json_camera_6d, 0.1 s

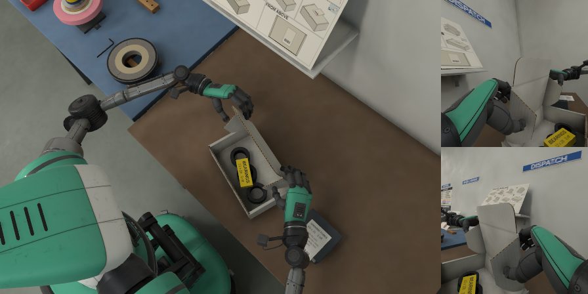R 170 94 1021, -24 -47 85, 36 -86 -38, 52, tips 15 13 124, 21 80 125, 4 80 125, -13 81 122, -28 83 110. L 55 -88 1104, 53 81 25, -71 26 65, 52, tips 15 -13 125, 21 -81 125, 4 -80 125, -13 -81 122, -28 -82 110. Base. Camera 1183, -11 -37 -92
{"right": {"position": [0.170, 0.094, 1.021], "rotation": [-0.902, -0.211, -0.377, 0.357, -0.855, -0.376], "gripper": 0.052, "thumb": [0.015, 0.013, 0.124], "index": [0.021, 0.080, 0.125], "middle": [0.004, 0.080, 0.125], "ring": [-0.013, 0.081, 0.122], "little": [-0.028, 0.083, 0.110]}, "left": {"position": [0.055, -0.088, 1.104], "rotation": [-0.458, 0.525, -0.717, -0.713, 0.264, 0.649], "gripper": 0.052, "thumb": [0.015, -0.013, 0.125], "index": [0.021, -0.081, 0.125], "middle": [0.004, -0.080, 0.125], "ring": [-0.013, -0.081, 0.122], "little": [-0.028, -0.082, 0.110]}, "base": [0.000, 0.000, 0.000]}

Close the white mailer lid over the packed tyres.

{"right": {"position": [0.163, 0.104, 1.034], "rotation": [-0.901, -0.211, -0.379, 0.358, -0.855, -0.375], "gripper": 0.050, "thumb": [0.016, 0.015, 0.124], "index": [0.021, 0.080, 0.125], "middle": [0.004, 0.080, 0.125], "ring": [-0.013, 0.081, 0.122], "little": [-0.027, 0.083, 0.110]}, "left": {"position": [0.049, -0.078, 1.116], "rotation": [-0.458, 0.525, -0.717, -0.713, 0.265, 0.649], "gripper": 0.051, "thumb": [0.016, -0.013, 0.125], "index": [0.021, -0.079, 0.125], "middle": [0.004, -0.080, 0.126], "ring": [-0.013, -0.081, 0.122], "little": [-0.028, -0.083, 0.110]}, "base": [0.000, 0.000, 0.000]}
